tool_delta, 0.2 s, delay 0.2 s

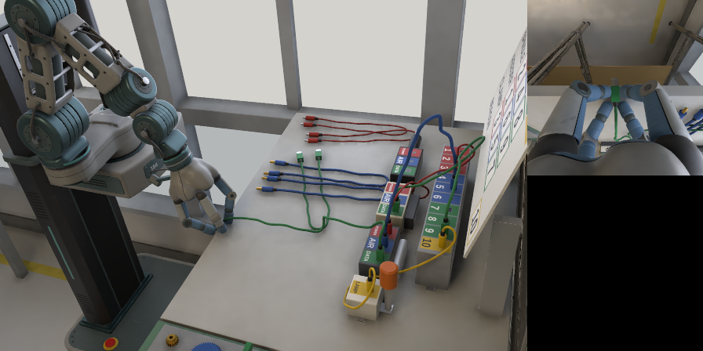R -192 761 885, 33 93 -14, 88 -25 40, 22, tips 0 -21 157, 22 0 158, 0 20 158, -20 0 158. Base. Camera 1634, -7 59 81, 99 12 0

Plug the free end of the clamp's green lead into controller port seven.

R502498503480481500498t500502499i495500498m500500500r500500500 B500500500
